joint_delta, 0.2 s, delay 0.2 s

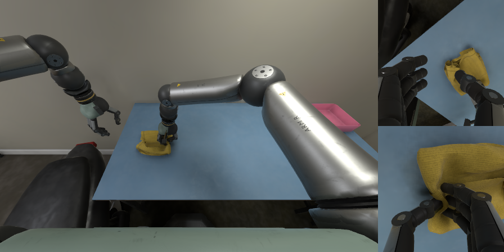R joints 98 -4 -112 77 -60 13 84, 527 120 32, 1 16 -99, 1 99 16, 2, tips 0 -7 141, 23 8 144, 0 13 146, -23 8 144. L joints 128 58 -125 105 -79 22 -86, 503 352 175, 0 -9 -100, 77 -64 6, 45, tips 0 32 145, 23 -30 147, 0 -30 147, -23 -30 147. Torso joints 657. Base. Head 0 49. Camera 134 3 601, 66 0 -75, 0 -100 0

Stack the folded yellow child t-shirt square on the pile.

R519516529516494511504498t500507498i500497500m500494498r500498499 L500500500501500500500501t500500500i500500500m500500500r500500500 B500500500 E501500
